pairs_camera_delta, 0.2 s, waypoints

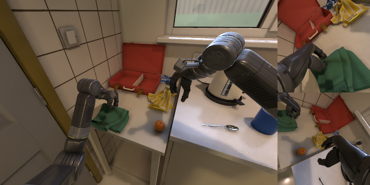R 163 8 466, 3 82 57, -30 -54 79, 46, tips 15 17 124, 24 77 125, 6 78 125, -10 40 66, -21 39 60. L -142 84 657, 4 82 57, -42 53 -74, 4, tips 14 -34 124, 23 -52 126, 6 -54 125, -10 -43 56, -22 -42 51. Base. Head 17 29. Camera 1330, -3 -82 -57

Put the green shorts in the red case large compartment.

R: position x=+0 y=+0 z=+0 grip=-1 thumb thumb_x=+0 thumb_y=+0 thumb_z=+0 index index_x=+0 index_y=+0 index_z=+0 middle middle_x=+0 middle_y=+0 middle_z=+0 little little_x=+0 little_y=+0 little_z=+0 | L: position x=+0 y=-6 z=-3 rotation rx=+0.9 ry=+0.3 rz=-0.5 grip=-4 thumb thumb_x=+3 thumb_y=-20 thumb_z=-7 index index_x=-3 index_y=+11 index_z=-5 middle middle_x=-1 middle_y=+10 middle_z=-5 ring ring_x=+0 ring_y=+0 ring_z=+0 little little_x=+1 little_y=+1 little_z=+1 | base forward=+0 left=+0 turn_left=+0.0
